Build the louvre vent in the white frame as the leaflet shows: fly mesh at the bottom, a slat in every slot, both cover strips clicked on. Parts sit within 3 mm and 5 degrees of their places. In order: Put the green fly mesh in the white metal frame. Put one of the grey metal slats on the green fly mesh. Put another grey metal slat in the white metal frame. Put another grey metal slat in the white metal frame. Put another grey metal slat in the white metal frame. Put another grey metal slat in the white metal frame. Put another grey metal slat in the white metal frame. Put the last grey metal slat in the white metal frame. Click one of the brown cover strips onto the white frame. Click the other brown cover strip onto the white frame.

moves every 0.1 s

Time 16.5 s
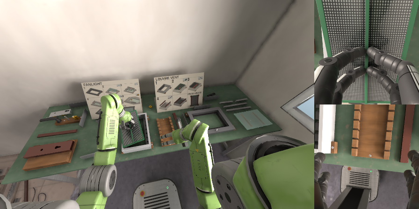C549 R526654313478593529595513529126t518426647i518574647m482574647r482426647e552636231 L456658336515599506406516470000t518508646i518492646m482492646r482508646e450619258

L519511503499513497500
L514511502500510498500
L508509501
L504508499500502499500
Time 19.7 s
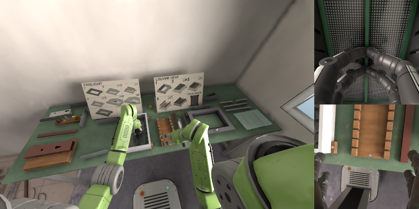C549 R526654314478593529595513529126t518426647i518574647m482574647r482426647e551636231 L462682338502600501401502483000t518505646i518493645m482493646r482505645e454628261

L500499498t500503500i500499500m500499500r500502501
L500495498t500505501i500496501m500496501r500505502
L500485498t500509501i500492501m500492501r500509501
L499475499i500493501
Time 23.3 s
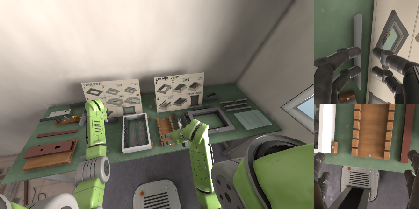C549 R526654313478593529595513529126t518426647i518574647m482574647r482426647e552636230 L402668360476590536483459590018t518517647i518483647m482483647r482517646e440623265

L500499499
hold
L500500499
L501502499
L500504499
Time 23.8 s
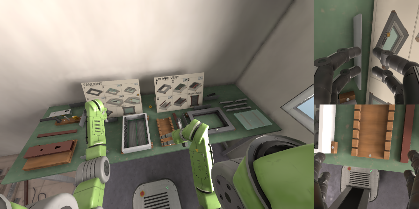C549 R526654313478593529595513529126t518426647i518574647m482574647r482426647e552636231 L402668360476590536483459590018t518517647i518483647m482483647r482517646e440623265

L500508499
L500511499
L500513499
L500513500
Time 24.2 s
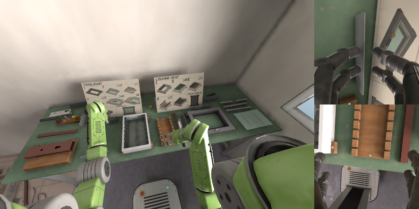C549 R526654313478593529595513529126t518426647i518574647m482574647r482426647e552636231 L402673360476590536483459590018t518517647i518483647m482483647r482517646e440625265

L500513499
L501511499t500497500i500503500m500503500r500498500
L501509499t500495500i500505500m500505500r500496500
L501505499t500495500i500505500m500505500r500496500
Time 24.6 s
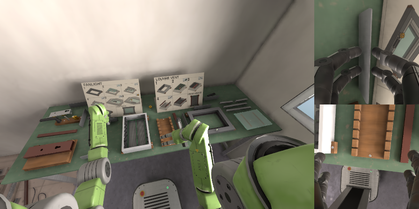C549 R526654313478593529595513529126t518426647i518574647m482574647r482426647e552636231 L402678360476590536483459590013t518514647i518485647m482485647r482516646e440626264

L500502499t500495500i500505500m500506500r500496500
Lt500495500i500505500m500506500r500496500
Lt500495500i500505500m500506500r500496500
Lt500495500i500505500m500506500r500496500
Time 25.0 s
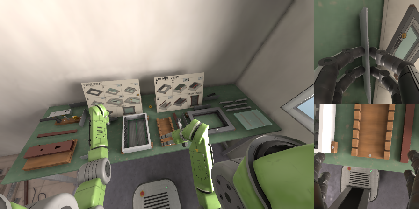C549 R526654313478593529595513529126t518426647i518574647m482574647r482426647e552636231 L402679360476590536483459590003t518509647i518490647m482491647r482511646e440627264

Lt500500499i500501499r500495500
L501497499t500497499i500505498m500505498r500497499
L501494498t500492496i500513494m500512494r500490495
L501487496t500487494i500520491m500518490r500483491
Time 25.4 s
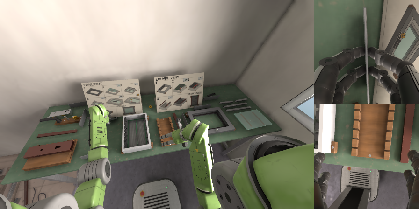C549 R526654313478593529595513529126t518426647i518574647m482574647r482426647e552636231 L402678360476590536483459590000t518507647i518491647m482493647r482510647e441627264

L501480492t500486493i500521489m500520489r500481490
L503471488
L506464485i500520490
L513462484500500499500
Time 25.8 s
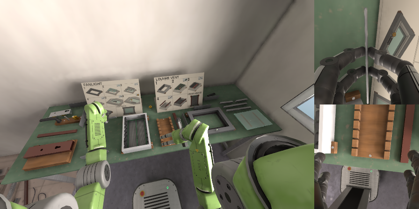C549 R526654313478593529595513529126t518426647i518574647m482574647r482426647e552636230 L403667356476590537483459589000t519507646i518492646m482494647r482509646e442624260

L521465484500501497500
L530471486501501495500
L539477489501502494500
L547484491502502494500
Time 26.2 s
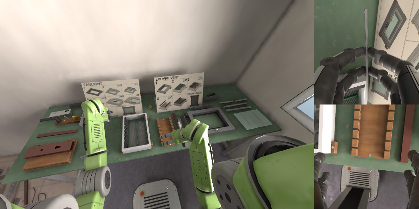C549 R526654313478593529595513529126t518426647i518574647m482574647r482426647e552636231 L413655351480590538482458589000t519507646i518492646m482494647r482509646e445622255

L551490492503502494500
Re500501500 L553495493504501496500e512502482
L554499493506501498500
L554504492508501501500
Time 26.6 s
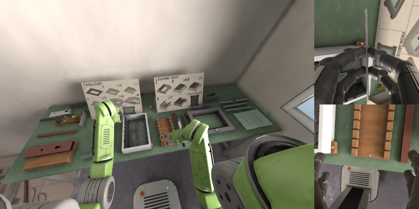C549 R526654313478593529595513529126t518426647i518574647m482574647r482426647e552636231 L434652348486589544481455587000t519507646i518492646m482494647r482509646e450624248

L552508492509500503500
L546513494508500504500
L537515497507500503500
L526515500506500502500
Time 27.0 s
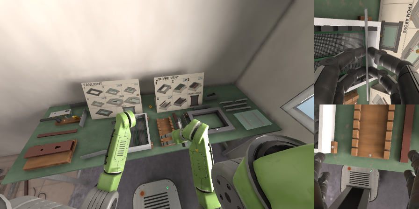C549 R526654314478593529595513529126t518426647i518574647m482574647r482426647e551637231 L456657346482582555484443580000t519507646i518492646m482494647r482509646e452629240

L516514501504500502500
L507511502
L502508501
L500504500
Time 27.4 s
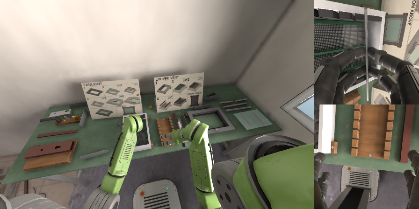C549 R526654314478593529595513529126t518426647i518574647m482574647r482426647e551637231 L460661347480579557485440578000t519507646i518492646m482494647r482509646e453631239

hold
hold
L500498498499502499500
L500496497498504499500
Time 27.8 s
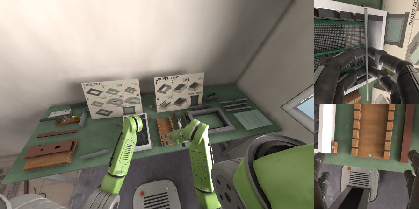C549 R526654314478593529595513529126t518426647i518574647m482574647r482426647e551637231 L460662347480580557485440578000t519507646i518492646m482494647r482509646e453631239

L500496497497505499500
L500498499497505499500
L500502501498503499500
L499505504
